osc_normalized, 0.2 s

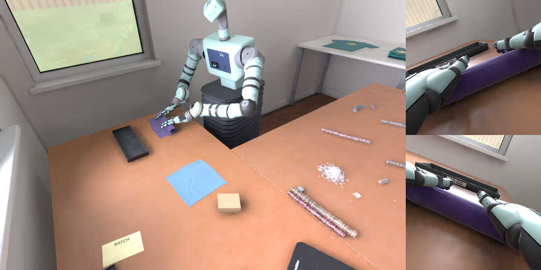R 494 -69 -8, 37 39 -85, 92 -28 27, 25, tips 47 87 62, 23 120 82, 6 129 86. L 513 3 -10, 15 -51 -85, -95 17 -27, 25, tips 46 -87 62, 22 -120 81, 5 -130 84. Base. Camera 1109 990 714, -52 -63 -57, -75 66 -5

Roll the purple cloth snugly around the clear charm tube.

[0.109, -0.025, 0.005, 0.010, -0.013, -0.012, 0.45, 0.000, 0.000, 0.000, 0.000, 0.000, 0.000, -0.008, -0.017, 0.013, 0.102, -0.028, 0.011, 0.000, 0.000, 0.000, 0.41, 0.000, 0.000, 0.000, 0.000, 0.000, 0.000, 0.000, 0.000, 0.000, 0.000, 0.000, 0.000]
